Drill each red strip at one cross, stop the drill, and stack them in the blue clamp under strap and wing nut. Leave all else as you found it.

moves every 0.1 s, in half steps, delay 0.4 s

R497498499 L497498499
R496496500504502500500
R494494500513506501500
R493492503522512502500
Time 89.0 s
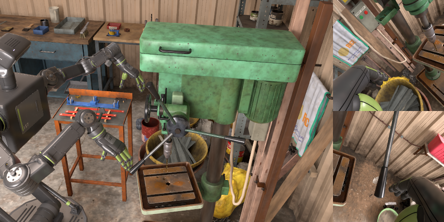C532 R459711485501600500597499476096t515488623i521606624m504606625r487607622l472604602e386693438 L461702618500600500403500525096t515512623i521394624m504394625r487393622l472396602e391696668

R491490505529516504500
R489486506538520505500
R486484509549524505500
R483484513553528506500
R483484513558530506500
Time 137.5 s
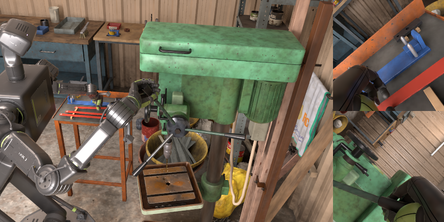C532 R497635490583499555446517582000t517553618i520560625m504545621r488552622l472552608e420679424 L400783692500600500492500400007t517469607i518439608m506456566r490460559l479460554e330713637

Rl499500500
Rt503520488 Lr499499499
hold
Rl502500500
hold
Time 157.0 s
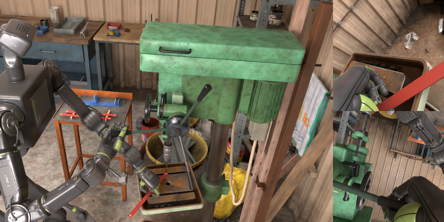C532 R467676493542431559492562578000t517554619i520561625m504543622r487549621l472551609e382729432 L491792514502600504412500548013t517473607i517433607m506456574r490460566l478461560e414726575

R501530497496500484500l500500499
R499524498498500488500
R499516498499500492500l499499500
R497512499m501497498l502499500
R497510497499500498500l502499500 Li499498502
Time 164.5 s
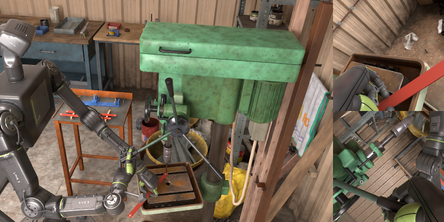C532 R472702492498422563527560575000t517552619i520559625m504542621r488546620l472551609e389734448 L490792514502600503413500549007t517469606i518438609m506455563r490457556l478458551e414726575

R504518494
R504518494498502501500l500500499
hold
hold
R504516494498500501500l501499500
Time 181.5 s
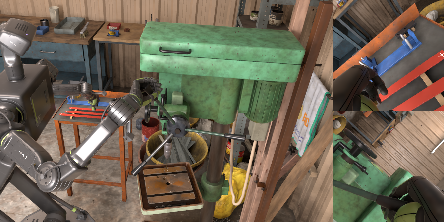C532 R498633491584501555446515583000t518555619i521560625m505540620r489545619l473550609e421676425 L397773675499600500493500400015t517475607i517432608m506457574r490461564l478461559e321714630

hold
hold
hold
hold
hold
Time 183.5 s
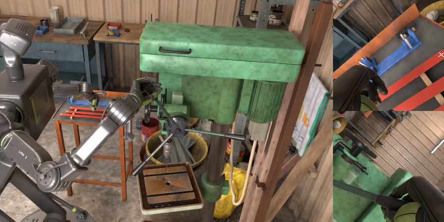C532 R498633491584501555446515583000t518555619i521560625m504541621r489545619l473550609e421676425 L397773674499600500493500400015t517475607i517432608m506457574r490460566l478461559e321714630

Rm499500500
Rm500497498
Ri498476490
Rm501496498r501497499
Ri498476489
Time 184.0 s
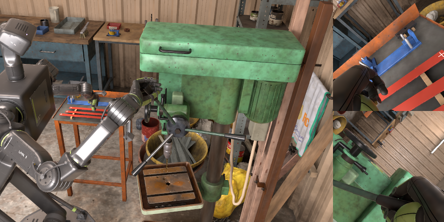C532 R498633491584501555446515583000t518555619i522560625m505542621r489545619l473550609e421676425 L397773674499600500493500400015t517475607i517432608m506457574r490460566l478461559e321714630

Ri497475489 L499498496
Rr500498499 L489510498
Ri499476490 L474526499500502500500e483496489
Ri498476489 L470532499e481494488
Ri497475489 L470532499
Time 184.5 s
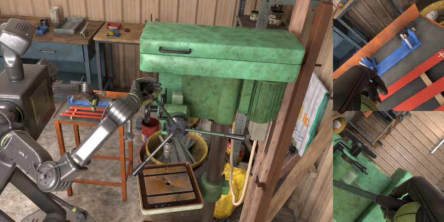C532 R498633491584501555446515583000t519555619i522560626m505540620r489545619l473550609e421676425 L397773675499600500493500400015t517475607i517432608m506457574r490460566l478461559e321714630

Ri496475488 L480526497
L489520498
Ri496475488 L497518497
L499518496
Ri497475489 L501512497
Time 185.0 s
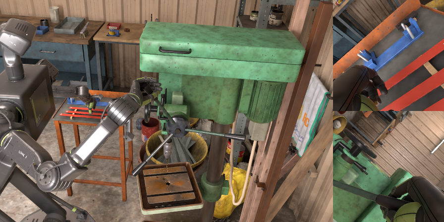C532 R498633491584501555446515583000t519555619i524560626m505540620r489545619l473550609e421676425 L391779675499600500492500400015t517475607i517432608m506457574r490460566l478461559e318713627

Ri498476490 Lt500497501i500504500
Lt501496501i501505500
Ri498475489 Li501505500
Ri496474488 Lt501497501i501505500
Ri497475489 Lt501498501i500505500
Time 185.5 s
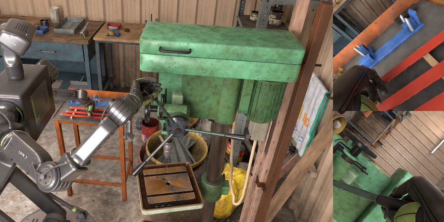C532 R498633491584501555446515583000t518555619i521560626m504540620r489545619l473550609e421676425 L390784675500600500492500400014t517474605i517432608m506457574r490460566l478461559e318715625

Ri500477490 L497506497t500503501i500505500
Ri501478491 Lt501501500i500501499
Lt501498500i501502498m500500498r500500499l500500499
Ri504479492 Lt501495499i501504497m500500497r500500497l501500497
Ri504480493 Lt501495499i501505497m500500497
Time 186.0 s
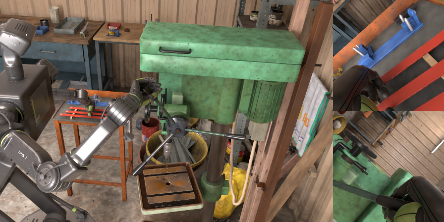C532 R498633491584501555446515583000t518555619i518561626m504540621r489545619l473550609e421676425 L390784675500600499492499400007t517470605i518439608m506457574r490460566l478461559e318715625

Rt507519489i503478492 Lt501495499i501507497m500500497r500500497l501499497
Ri500476490 Lt500496499m500500497r500500497
Lm500500497l500500498
Rt507519488 L499500496m500500497r500500497l500500498
Ri502477491 L499494496
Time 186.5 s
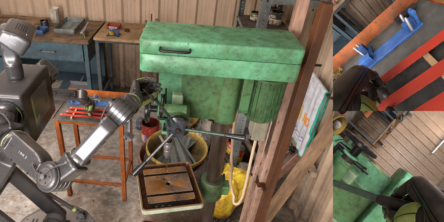C532 R498633491584502555446515583000t518555619i520561626m504540621r489545619l473550609e421676425 L390784675500600499492499400006t517469605i518438608m506457572r490460563l479461557e318715625

L499486498m500500497r500499497l500499498
L499480498
Ri502477490 L499466498
L501454497m500499498r499499499l500499498e490480512
Ri500475489 L501454497e490478514
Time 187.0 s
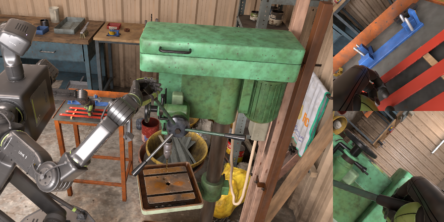C532 R498633491584502555446515583000t518555619i517561626m504540621r489545619l473550609e421676425 L390784675500600499492499400006t517468606i518439608m506457567r491460559l479460554e318715625

Rt505519489i496474488 L501458497
L499472498t501495496i501506498m500499499r500499499
Ri501477490
Rt507519488i500476489
Ri498475489
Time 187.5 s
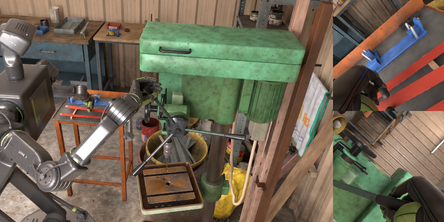C532 R498633491584501555446515583000t519555619i522561626m505540620r489545619l473550609e421676425 L390776675500600500492500400006t517469607i518440607m506456564r490458557l478458551e316711627

hold
Ri502477491
Ri499475489
Ri497474488
Ri496473488r500498499
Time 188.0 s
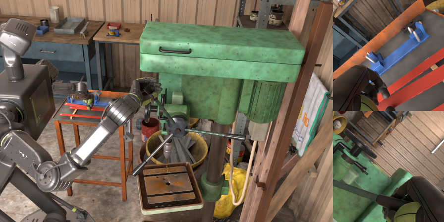C532 R498633491584501555446515583000t518555619i518561626m504540620r489545619l473550609e421676425 L389773675499600500492500400006t518469607i518440608m506455563r490458556l478458551e315710627

Ri499475489
Ri500476490
Ri501477490r501497499
Ri503479491 L500482496504500499500
Ri504479492 L500460496510500498500
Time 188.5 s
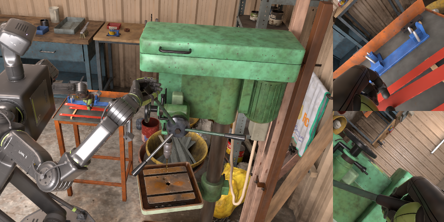C532 R498633491584501555446515583000t518555619i520561626m504540620r489545619l473550609e421676425 L389773675499600500492500400006t517469607i518440608m506455563r490458556l478458551e315710627

Rr500498499 L510442486516504498500e494514479
Rt506519489 L526432473519512499500e499518479
Ri502477491 L551446453516522498500e508510499
Rr501497499 L577474433508534499500e522508518
Ri503478491m501499499 L593496423504542499500t500495495i501505498r500499500e536510527
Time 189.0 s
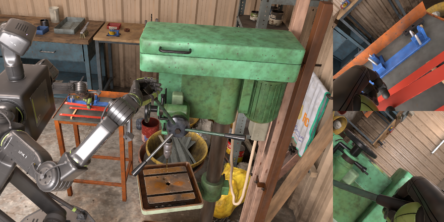C532 R498633491584502555446515583000t518555619i517561626m504540620r489545619l473550609e421676425 L390767675500600505491505400006t518469607i518440608m506455563r490458556l478458551e314711625

Ri504479492 L600500418502544499500e547512534
Rm500500501r500498499 L601502415500546500500e556516535
Rt501519488i503477491m499499500 L601500415499546498500e562518534
Rt502519488m499500500 L600500413501546497500e569518532
Rm500497499 L600500413501546497500e577516529
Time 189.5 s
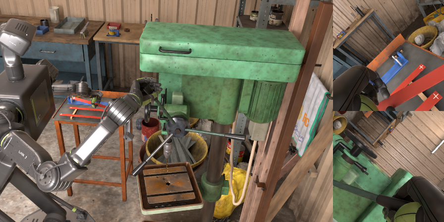C532 R498633491584502555446515583000t518555619i516561626m505541621r489545619l473550609e421676425 L408759659505599514464515408006t517468607i519439608m506455563r490457556l478458551e321714629

Rt504518489i500476490m500497498 L601500415499544498500e584516524
L601502415500544500500
L592502410500546500500
L584504400498548501500
L570508391498546501500
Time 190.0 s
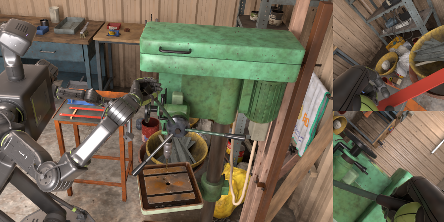C532 R498633491584502555446515583000t518555619i520561626m505542622r489545619l473550609e421676425 L433760638511599512432516429006t517468606i519438609m506455563r490457556l478458551e337719636

L556512381497544503500
L538516375498542505500
L528518370496540506500e558524466
L521518368496540506500
L521518368496540508500
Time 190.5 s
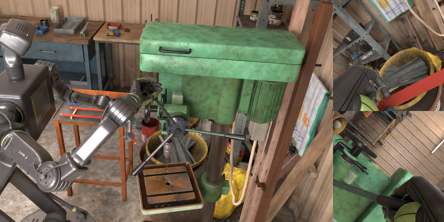C532 R498633491584502555446515583000t517555619i519561626m504541620r488545619l473550609e421676425 L457762612514599506408515464006t517468606i519438609m506455563r490457556l478458551e360725636

L521518368496540508500
L519518369496540506500
L520518371496538506500
L520518371496538508500
L519516373496538508500
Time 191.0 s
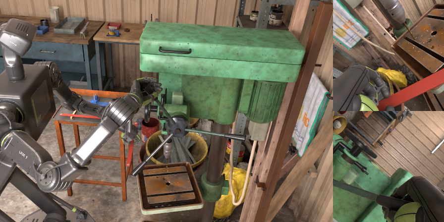C532 R498633491584502555446515583000t517555619i519561626m504541620r488545619l473550609e421676425 L465768577509600500400509501006t517468606i519438609m506455563r490457556l478458551e376732625

L519516384496534506500
L525518401497528503500
L532522420499520503500e556484449
L535524444499510503500e550480462
L535522468498504501500
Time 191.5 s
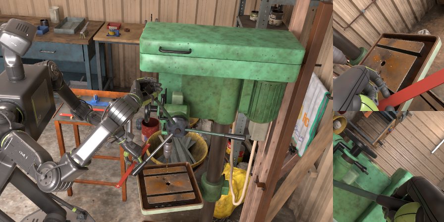C532 R498633491584502555446515583000t517555619i519561626m504541620r488545619l473550609e421676425 L469774542501600496407503537006t517468606i519438609m506455563r490457556l478458551e393735607

L523514483
hold
L499498498
hold
hold
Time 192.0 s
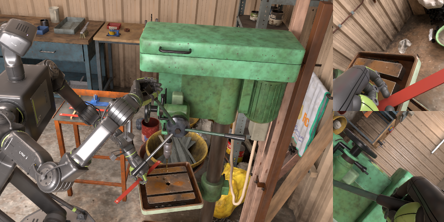C532 R498633491584502555446515583000t517555619i519561626m504541620r488545619l473550609e421676425 L478780523497600495415501552006t517468606i519438609m506455563r490457556l478458551e406731594

hold
Rr501497498
hold
Rr500498499 L497498499
Rr499500500
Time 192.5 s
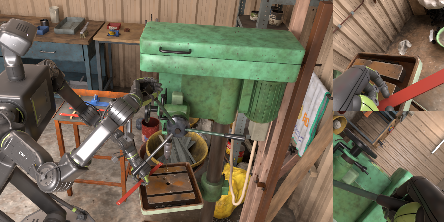C532 R498633491584502555446515583000t517555619i519561626m504541620r488545619l473550609e421676425 L479781522498600494415501552006t517468606i519438609m506455563r490457556l478458551e407731593

L499498498
Rr501498499 Lt500497498i500507497
Rr501497499
hold
Rr500498499
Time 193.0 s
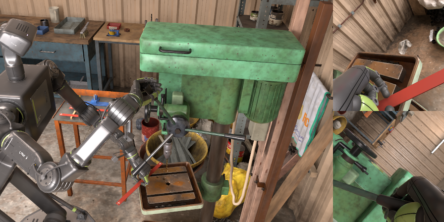C532 R498633491584502555446515583000t517555619i519561626m504541620r488545619l473550609e421676425 L479781522498600494414501552006t517468606i519438609m506455563r490457556l478458551e406731593

hold
hold
hold
hold
L506514493499500503500
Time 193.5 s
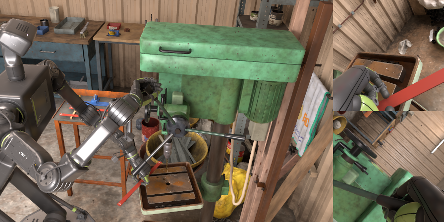C532 R498633491584502555446515583000t517555619i519561626m504541620r488545619l473550609e421676425 L479781522498600494414501552006t517468606i518439609m506455563r490457556l478458551e407731593

Ri501475489 L517530487497500503500
L523534483495500504500
R496504491502498499500i501476490 L525530480497500503500
R486508490502498493500i503477491 L529516481
R474518493499498485500i499475489 L526506479
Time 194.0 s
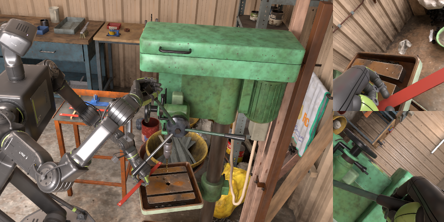C532 R498633491584502555446515583000t517555619i519561626m504541621r488545619l473550609e421676425 L479783522497600494415501552006t517468606i518439609m506455563r490457556l478458551e407731592

R460530491497500475500t503518490i494473487 L520504484
R450538493496500467500 L511506489500500500500
R444550493496498461500i497474488 L505510496
R441556496497498456500t506518489i499475489 L502510499
R447556496495498459500t507519489i500476490 L499504498
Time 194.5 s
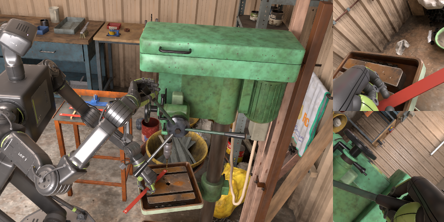C532 R496634491583497555446518582000t519555619i525560626m505540620r488545618l473550609e419679423 L487790517494599491415500552006t517468606i518439609m506455563r490457556l478458551e412728583

R458548496497498465500i501477490
R471536496498498473500
R479526495497496482500i503477491r500499500
R487514494i503478491
R493504494499498498500i502476490
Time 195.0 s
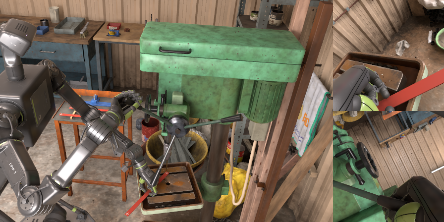C532 R481645492578470555457538582000t516555619i518561626m504541620r488545618l473550609e405696417 L488792515494599491415500552006t517468606i518439608m506455563r490457556l478458551e414726580

hold
Ri503477491r501498499
Ri504478491m501499500
L496504501
Rt507519488i502476490m500499500r500499500
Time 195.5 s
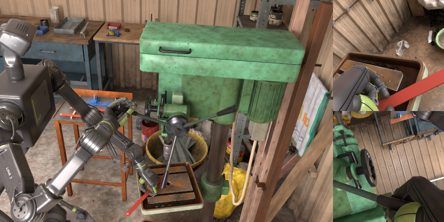C532 R476650492573460556463545581000t516555619i516561626m504541621r488545619l473550609e399703416 L489792515494599491415500552006t517468606i518439608m506455563r490457556l478458551e414726580

Ri498474488m499500500
R501504491i496473488m499499500
Rt504518489i495473487m500498499
Ri497474488m501497498r501498499
Ri499475489m501496498
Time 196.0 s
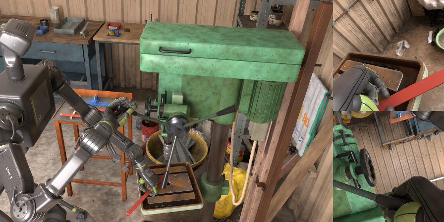C532 R476650492573460556463545581000t519555619i524560626m505542622r489545619l473550609e399703416 L489792515494599491415500552006t517468606i518439608m506455563r490457556l478458551e414726580

Ri500476489m500498499
Ri501476490m499500501r500499500
Ri503478491m500498499
Ri504479492m501497498
Ri503478491
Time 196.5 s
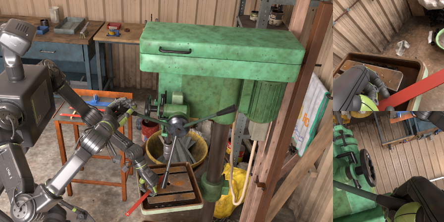C532 R476650492573460556463545581000t517555619i518561626m505541621r489546619l473550609e399703416 L489792515494599491415500552006t517468606i518439608m506455563r490457556l478458551e414726580

Ri501476490m500498499
Ri502477491m500499500
hold
R497502493500498500500m500497498
R493510494500498494500i504478492m500498499 L496502501
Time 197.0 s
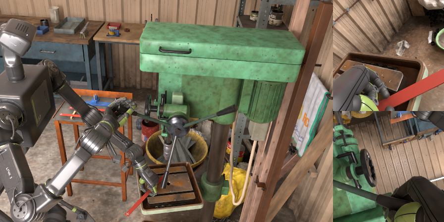C532 R476650492573460556463545581000t517555619i517561626m505541621r489546620l473550609e399703416 L489792515494599491415500552006t517468606i518439608m506455563r490457556l478458551e414726580

R487522494498498488500m500497498 L496500501i501506498
R481536494497498480500i504478491m501497498 Lt500498499i500502499
R477546496498498471500i504477491e465558522 Lt500501500i500499500
R477552496497498469500r500498499 Lt500503501i500497500
R479552495498498471500i502476490 L498500501t500506501i500495500
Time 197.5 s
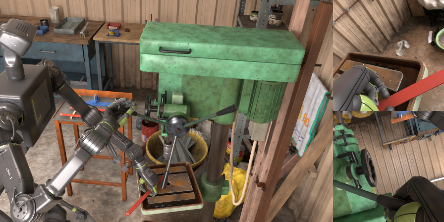C532 R476651492572458556464546581000t516555619i515561626m504541621r489546620l473550609e399704417 L489792515494599491415500552006t517468606i518439608m506455563r490457556l478458551e414726580

R485544495497498475500i497473487 Lt500503500i499496500
R493534492497500482500i494472486r500498499
R498520490 Lt500500499i499498500
Rt507518489i497475489 Li500498501
Rt509518489i499477490r501498499
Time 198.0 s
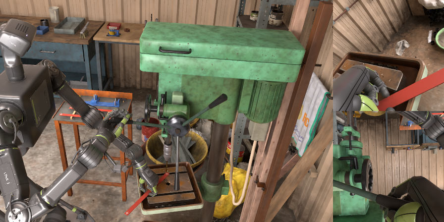C532 R469663493558442557476555580000t520555619i528559625m505539620r489545619l473550609e388719423 L488792516494599491415500552012t517472607i518436608m506455563r490457556l478458551e414726580

hold
Ri498476489 Li499498501
Rm500499500r500499500
hold
Rt508519489i497475489
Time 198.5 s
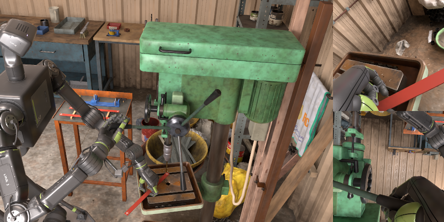C532 R469666493555439557480557580000t516555619i521559625m505539620r488545619l473550609e387721424 L489792516494599491415500552013t517473606i518434608m506455563r490457556l478458551e414726580

Ri497475488
Rt509519488r500498499 Li499499501
Ri498476489 Li499499502
hold
hold
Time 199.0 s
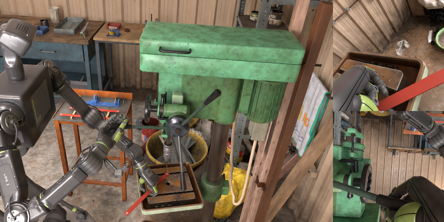C532 R468666493555439557480557580000t516555619i522559626m505539621r489545619l473550609e387721424 L488792516494599491415500552014t517473606i517433608m506455563r490457556l478458551e414726580

hold
Rt509520488
Li499498501
hold
hold
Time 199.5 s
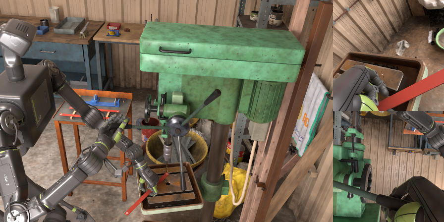C532 R469666493555439557481557580000t516555619i521559626m505540621r488545619l473550609e387721424 L488792515494599491415500552013t517473606i517434609m506455563r490457556l478458551e414726580

hold
Rt510520487 L499502498
L499504498
L499504498
hold
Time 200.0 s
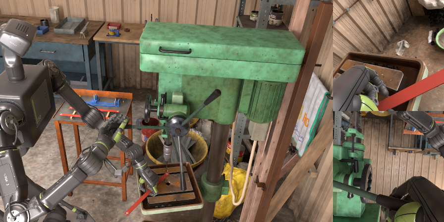C532 R469666493555439557481557580000t516555619i521559626m505540621r488545619l473550609e387721424 L488792515494599491415500552013t517473606i517434609m506455563r490457556l478458551e414726580

Li499496502
Lt501495500i500504501m500502512r500503510l501503509
Li501505500
hold
Lt500502500i500505500
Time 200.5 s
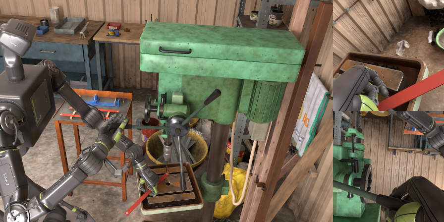C532 R469666493555439557481557580000t516555619i521559626m505540621r488545619l473550609e387721424 L489792515494599491415500552013t517473606i517435608m506455563r490457556l478458551e414726580

Lt500501500i500501500m500499500
Lt500498499i500503499m500500498r500500499l500499499
Lt501495498i501503498m500500497r500500497l500500497
Lt500497499i500502499m500500497
Lt500497498i500504498m500500497r500500497l500500497
